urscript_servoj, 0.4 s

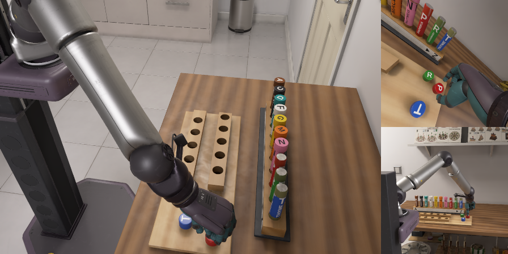R joints 48 60 11 75 42 23 -81, 587 -355 52, 0 -1 -100, 100 -1 0, 24, tips 15 19 124, 15 74 126, 7 43 74, -10 40 66, -21 39 59. Torso joints 775. Base. Camera 613 -753 685, -14 74 -65, 98 18 -1
servoj([0.8425, 1.0555, 0.1882, 1.3047, 0.7413, 0.4023, -1.4098])
rq_move(191)
set_thumb([0.015, 0.019, 0.124])
set_index([0.015, 0.074, 0.126])
set_middle([0.007, 0.043, 0.074])
set_ring([-0.010, 0.040, 0.066])
set_little([-0.021, 0.039, 0.059])
set_torso([0.775])
set_base([0.000, 0.000, 0.0000])

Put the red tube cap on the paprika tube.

servoj([0.8602, 1.1041, 0.2184, 1.2963, 0.7451, 0.3666, -1.4465])
rq_move(221)
set_thumb([0.015, 0.026, 0.124])
set_index([0.015, 0.063, 0.126])
set_ring([-0.010, 0.040, 0.065])
